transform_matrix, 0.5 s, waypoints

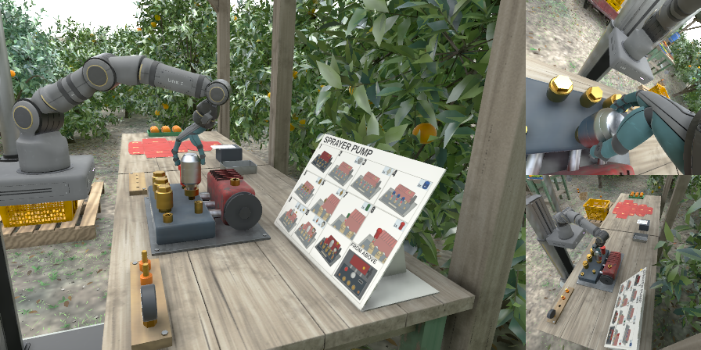R 464 -199 176, 9 -6 -99, -81 58 -11, 67, tips 13 0 104, 20 78 105, 5 79 106. Base. Camera 311 -1189 412, 35 90 -27, 94 -35 3
matrix: -0.586 -0.806 0.086 0.464 -0.811 0.582 -0.062 -0.199 0.001 -0.106 -0.994 0.176; gripper: 0.067; thumb: 0.013 0.000 0.104; index: 0.020 0.078 0.105; middle: 0.005 0.079 0.106
base: 0.000 0.000 0.000

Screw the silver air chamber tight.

matrix: -0.546 -0.833 0.086 0.464 -0.838 0.543 -0.058 -0.199 0.002 -0.103 -0.995 0.176; gripper: 0.058; thumb: 0.013 0.005 0.104; index: 0.020 0.073 0.105; middle: 0.005 0.075 0.106
